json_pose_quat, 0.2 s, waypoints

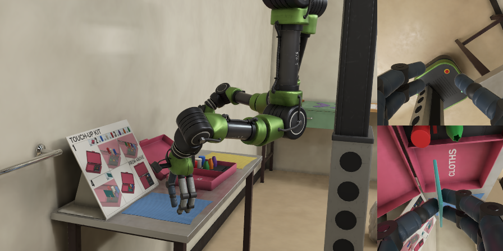R 514 -329 1029, 4 58 -81, -100 5 -1, 0, tips 0 -8 144, 12 8 146, -12 7 147. L 302 460 1001, 0 0 -100, 76 -65 0, 34, tips 0 26 146, 12 -25 147, -12 -25 147. Base. Camera -112 1548 1418, 33 -93 -17, -94 -34 2
{"right": {"position": [0.514, -0.329, 1.029], "rotation": [0.224, -0.656, 0.690, 0.208], "gripper": 0.000, "thumb": [0.000, -0.008, 0.144], "index": [0.012, 0.008, 0.146], "middle": [-0.012, 0.007, 0.147]}, "left": {"position": [0.302, 0.460, 1.001], "rotation": [0.002, 0.908, 0.419, 0.001], "gripper": 0.034, "thumb": [0.000, 0.026, 0.146], "index": [0.012, -0.025, 0.147], "middle": [-0.012, -0.025, 0.147]}, "base": [0.000, 0.000, 0.000]}

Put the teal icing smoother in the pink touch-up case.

{"right": {"position": [0.465, -0.368, 1.009], "rotation": [0.224, -0.656, 0.690, 0.209], "gripper": 0.001, "thumb": [0.000, 0.003, 0.139], "index": [0.012, -0.001, 0.142], "middle": [-0.012, -0.003, 0.143]}, "left": {"position": [0.303, 0.458, 1.001], "rotation": [0.001, 0.908, 0.419, 0.001], "thumb": [0.000, 0.025, 0.145], "index": [0.012, -0.024, 0.147], "middle": [-0.012, -0.024, 0.147]}}
